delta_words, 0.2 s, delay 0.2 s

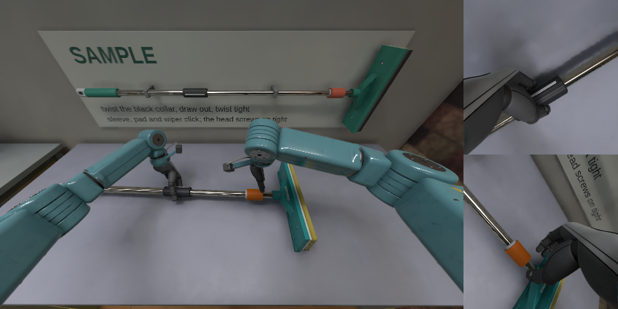R 94 402 317, 22 95 -24, 2 24 97, 39, tips 15 20 124, 21 74 125, 4 74 125. L -203 491 320, 20 55 -81, -4 -82 -57, 1, tips 16 -40 122, 22 -60 124, 4 -52 122. Base. Head 0 41. Camera 532, 0 66 75, 100 0 0

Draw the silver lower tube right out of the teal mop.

R right 0 open 1t500500500i500500500m500500500 L right 1 up 4 near 10 tipnear 9 ccw 1 close 1t501483493i498519493m500502499
